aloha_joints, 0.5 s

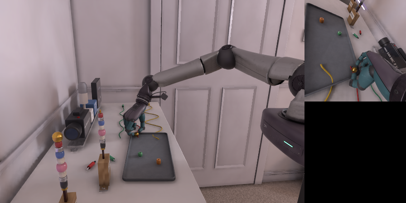R joints 68 83 65 69 -36 53 -72, 582 -248 10, 0 0 -100, 64 77 0, 15, tips 17 25 106, 17 68 107, 6 43 74, -10 40 66, -21 39 59. Torso joints 627. Base. Camera 507 572 401, 1 -96 -28, -100 -1 0
[1.184, 1.443, 1.142, 1.196, -0.625, 0.924, -1.263, 0.16, 0.017, 0.025, 0.106, 0.017, 0.068, 0.107, 0.006, 0.043, 0.074, -0.010, 0.040, 0.066, -0.021, 0.039, 0.059, 0.627, 0.000, 0.000, 0.000]

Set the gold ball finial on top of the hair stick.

[1.184, 1.447, 1.139, 1.198, -0.626, 0.917, -1.265, 0.08, 0.018, 0.030, 0.106, 0.017, 0.063, 0.107, 0.006, 0.043, 0.074, -0.010, 0.040, 0.065, -0.021, 0.039, 0.059, 0.627, 0.000, 0.000, 0.000]
